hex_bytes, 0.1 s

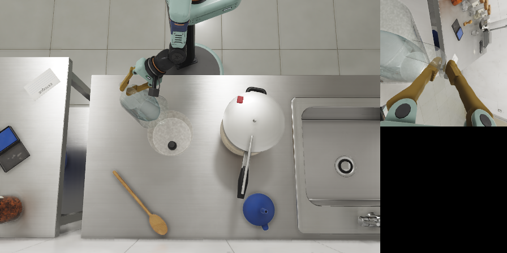R -213 1000 318, -75 58 -31, -66 -65 38, 9. Camera 1220, -1 98 19, 100 1 0

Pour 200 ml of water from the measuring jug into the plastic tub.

8077F67F27EB7F77E6FFF
